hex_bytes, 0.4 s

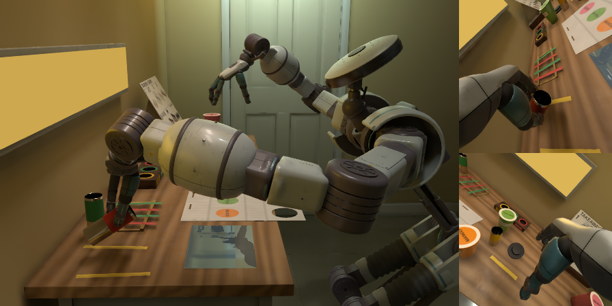R 4 250 1839, 0 100 0, -98 0 -17, 119, tips 21 -14 152, 30 130 154, 6 130 155. L -269 399 985, -23 97 -3, 33 5 -94, 38, tips 21 -28 152, 34 -87 154, 8 -84 154. Base. Camera 1359, 0 25 97, 100 1 0

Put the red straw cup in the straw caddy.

80080080080080080000080080080080080080080080080093074674D7E5B8342DCEC800800800800800800800800800800800800
